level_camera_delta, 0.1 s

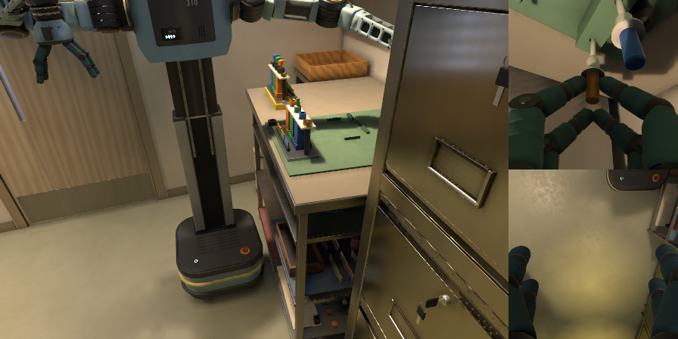R -515 193 857, 0 100 0, 97 0 22, 112, tips 19 -66 131, 19 66 131, -19 66 131, -19 -66 131. L 526 401 926, 29 88 -37, 78 0 62, 9, tips 18 12 131, 19 -13 131, -19 -6 131, -19 7 131. Base. Camera 1402, -3 52 85, 100 6 0

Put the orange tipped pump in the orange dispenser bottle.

R500500500500500500500 L500499500500500500491t500488493i500520489m500520488r500480488 B500500500
